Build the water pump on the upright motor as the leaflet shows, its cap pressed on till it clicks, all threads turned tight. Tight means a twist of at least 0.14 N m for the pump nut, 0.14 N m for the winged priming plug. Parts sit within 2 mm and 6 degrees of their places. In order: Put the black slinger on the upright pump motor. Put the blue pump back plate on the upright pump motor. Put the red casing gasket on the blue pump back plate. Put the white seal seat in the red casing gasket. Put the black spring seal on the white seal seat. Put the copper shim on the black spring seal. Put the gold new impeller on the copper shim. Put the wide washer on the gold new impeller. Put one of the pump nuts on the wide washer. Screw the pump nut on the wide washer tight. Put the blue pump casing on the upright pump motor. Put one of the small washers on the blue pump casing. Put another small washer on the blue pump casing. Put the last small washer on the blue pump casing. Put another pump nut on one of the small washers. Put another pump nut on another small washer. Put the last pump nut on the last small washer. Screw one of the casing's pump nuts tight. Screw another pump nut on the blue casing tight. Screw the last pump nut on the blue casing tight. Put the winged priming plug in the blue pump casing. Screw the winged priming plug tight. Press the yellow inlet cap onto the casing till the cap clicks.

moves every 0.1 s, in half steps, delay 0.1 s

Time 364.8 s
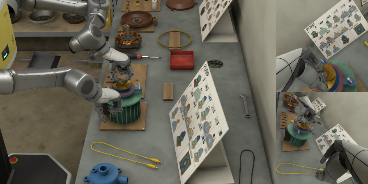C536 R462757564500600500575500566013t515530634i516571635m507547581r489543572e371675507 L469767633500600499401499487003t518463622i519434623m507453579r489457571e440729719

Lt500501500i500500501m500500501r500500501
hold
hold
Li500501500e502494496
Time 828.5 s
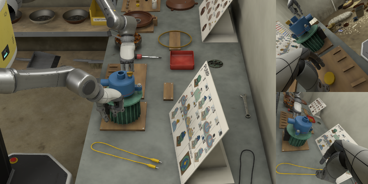C536 R463757564500600500575500567009t516532634i517569636m507547581r489544571e372675507 L470803696500600501497499600052t513483634i526415635m507415635r489456571e419709775

L498534500
L498526500
L498516500
hold
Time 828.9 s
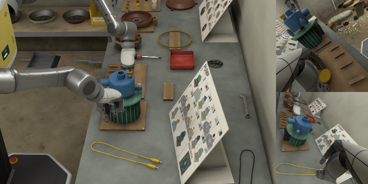C536 R463757564500600500575500567009t516532634i517569636m507547581r489544571e372675507 L470809695500600500497500600052t513483634i526415635m507415635r489456571e420713774

hold
Lt500497500i500501500m500501500
Lt501494500i500505500m500504500
hold
Lt501496500i500504500m500504500
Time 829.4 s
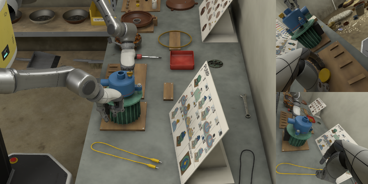C536 R463757564500600500575500567009t516532634i517569636m507547581r489544571e372675507 L470810695500600500497500600045t514479634i526418635m507418635r489456571e420714774

Lt501496500i500504500m500504500
Li500504500m500504500
Lt501497500i500504500m500504500
Lt500501500i500499500m500504500
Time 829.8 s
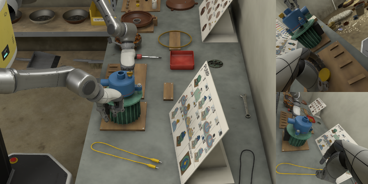C536 R463757564500600500575500567009t516532634i517569636m507547581r489544571e372675507 L470810695500600501497499600037t514476634i526423635m507423635r489456571e420713774

Lm500504500
Lt500499500i499500500m500499500
Lt501488498i499506499m500503499r500500499
Lt502479495i499510498m500507497r500500497
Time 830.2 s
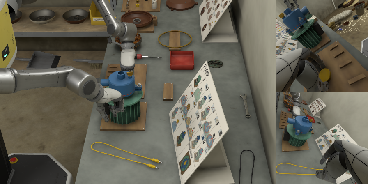C536 R463757564500600500575500567009t516532634i517569636m507547581r489544571e372675507 L470810695500600501497499600037t514477634i526422635m507424635r489456571e420714774

Lt501483496
Lt501482495i499510498m499509497r500500497
Lt501482495r500500497
Lt501482495r500500497
